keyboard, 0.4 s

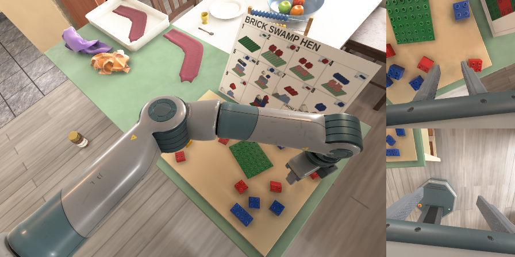R 153 404 -212, 0 100 0, 57 0 -82, 128. L 221 654 184, 0 100 0, 89 0 45, 50. Camera 1532, -13 86 49, 99 15 0

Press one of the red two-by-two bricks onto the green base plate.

L> d29 r5 w8 e3
